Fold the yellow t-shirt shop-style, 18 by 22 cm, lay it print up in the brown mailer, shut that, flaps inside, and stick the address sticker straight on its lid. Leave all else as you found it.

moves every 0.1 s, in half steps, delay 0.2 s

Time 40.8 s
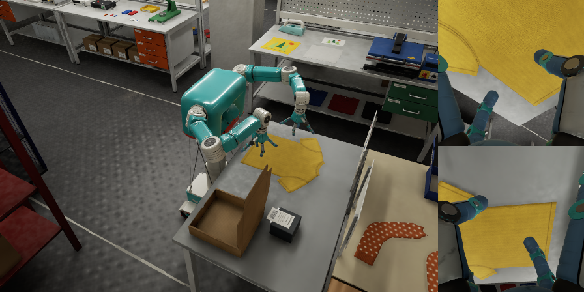C542 R544780558500600500472500596055t500460623i592500612m500529624r408500612e488742515 L602787604500600499452499412055t500540624i596500609m500471624r404500609e597740677

R513514545499462498500t500508497i503500497m500485495r497500497 L522512520501498502500t500492497i499500501m500515495r501500501
R513514545500462500500t500503500i504500497m500499500r496500497 L522512520t500498500i500500499m500501500r500500499
R514514547500462500500t500508498i503500497m500489496r497500497 L521512518t500492498i499500500m500511496r501500500
R514514547500462500500t500517494i501500499m500481490r499500499 L521512518t500482492i498500502m500522488r502500502
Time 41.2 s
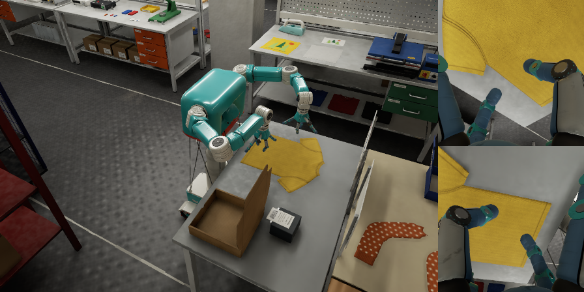C542 R548783567500600500446500584034t500474622i592500612m500521622r408500612e497745518 L608790608500600499452499412033t500526622i596500609m500479621r404500609e599742680

R513514548500462500500t500500501i503500497m500505501r497500497 L521512518t500499500i502500498m500500501r498500498
R513516548500462500500i502500498m500511504r498500498 L521512518t500506503m500488504
R514516547500462500500i504500496r496500496 L521512518m500483507
R514516547500460500500 L521514518
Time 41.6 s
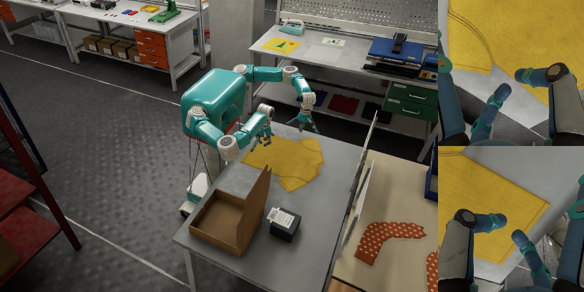C542 R551787578500600500424500565019t500482621i592500612m500514619r408500612e505747523 L613793611500600500452499412015t500517619i593500611m500489618r407500611e600744683

R513516548502460499500 L520514516i502500498r498500498
R511516549502462499500 L519514517
R511518549500462500500 L518514515
R512518551500462500500 L519514517i502500498r498500498
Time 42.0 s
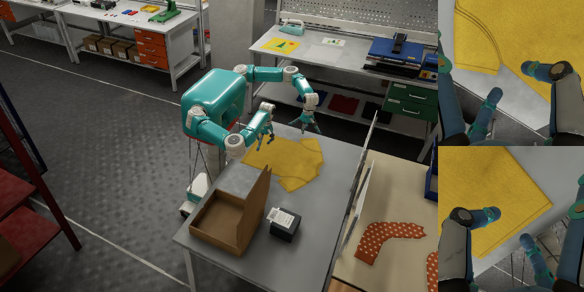C542 R554791588500600500408500540036t500475623i592500612m500525623r408500612e513750530 L618796615500600500452499412035t500525623i593500611m500476623r407500611e601746686

R510520552500462500500 L520514516
R509520550500462500500 L519516514i502500498r498500498
R507520551500462500500 L518518515i502500498r496500496
R508522552502462499500 L518518515i502500498
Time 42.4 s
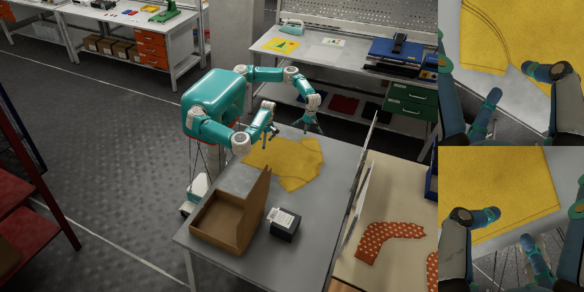C542 R557796598500600500401500512036t500475623i592500612m500525623r408500612e520753537 L622800618500600499453499412036t500525623i592500612m500475623r408500612e602748689

R507522553502462499500 L518518515i502500498
R505524554500462500500 L518518515
R505524554500462500500 L518520515
R506524556500462500500 L516520516i504500497
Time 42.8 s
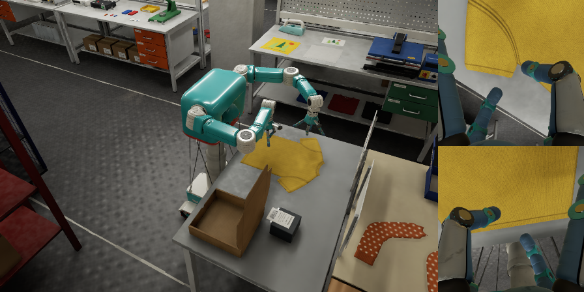C542 R558802610500600500401500483037t500475623i592500612m500525623r408500612e527756546 L627805621500600500452499412036t500525623i590500614m500475623r408500612e603750691

R506524556502462499500 L515520515
R503526555502462499500 L517520514
R501528556499462498500 L516522512i503500497
R501526556499462498500 L516522512i503500497
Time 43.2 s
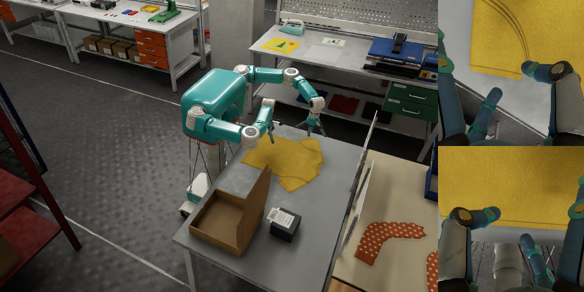C542 R560808622499600500410500456037t500475623i592500612m500525623r408500612e531759556 L631810625500600500453500412036t500525623i592500612m500475623r408500612e603753692

R502528558500462500500 L516522512i503500497
R502528558502462499500 L514524513
R500528557502462499500 L514524513
R500526555500464500500 L514520513
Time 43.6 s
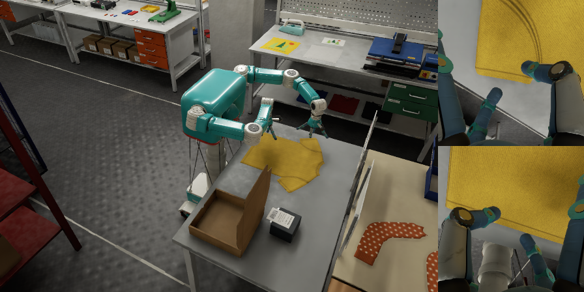C542 R560814634500600500427500432037t500475623i592500612m500525623r408500612e535762567 L634815627500600500453500412036t500525623i593500612m500475623r408500612e603756693

R500524550500468500500 L510518510
R500520541500474500500 L509516509
R499514530500480500500 L506512506
R500506516 L502504504
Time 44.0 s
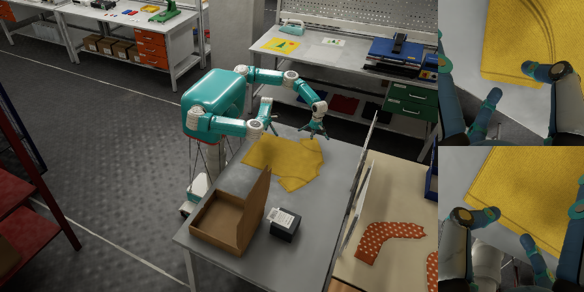C542 R561820645500600500446500416037t500475623i592500612m500525623r408500612e537764577 L637821629500600500452500412036t500525623i593500611m500475623r408500612e603758693

R498500505502496499500
R498498501
R498498501500500500500
hold
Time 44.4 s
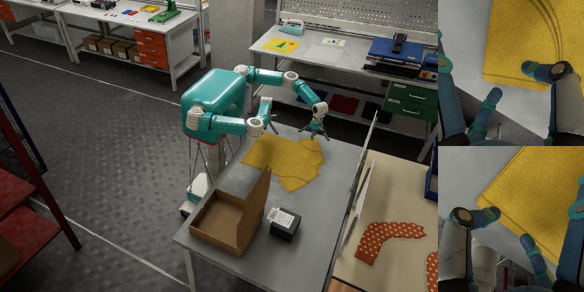C542 R561822648500600500453500412037t500475623i592500612m500525623r408500612e537764579 L638822630500600500452500412036t500525623i593500611m500475623r408500612e603759693

R498496501
hold
R497494499 L498496501
L498494501
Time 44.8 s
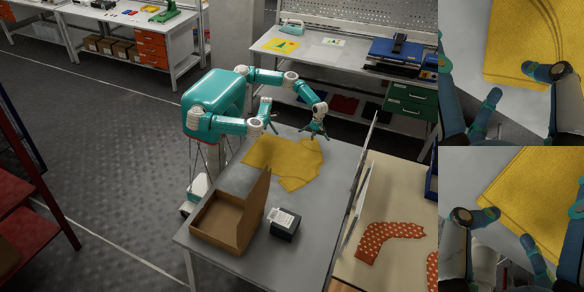C542 R561822648500600500453500412037t500475623i592500612m500525623r408500612e537764579 L638822630500600500452500412036t500525623i593500611m500475623r408500612e603759693

hold
R498496501
hold
hold
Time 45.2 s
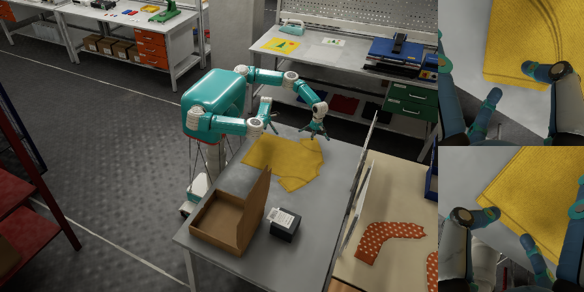C542 R561822648500600500453500412037t500475623i592500612m500525623r408500612e537764579 L638822630500600500452500412036t500525623i593500611m500475623r408500612e603759693

R498504505 L500502504
R500510509501500502500 L503508510
R500518512504500503500 L506518515
R501522513 L509524516
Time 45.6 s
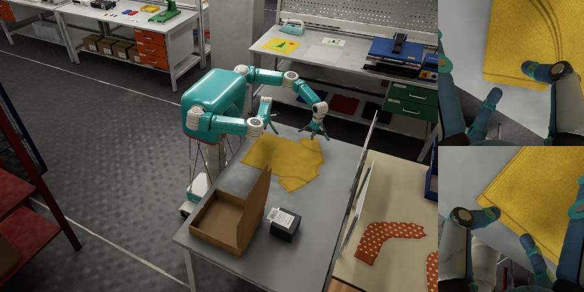C542 R561822649500600500453500412037t500475623i592500612m500525623r408500612e537765580 L638822630500600500452500412036t500525623i593500611m500475623r408500612e603759694

R502526512503500501500 L507526512
R503528510 L503524510
R501524506501500502500e495526507 L499522507
R499516503e495526503 L500516504
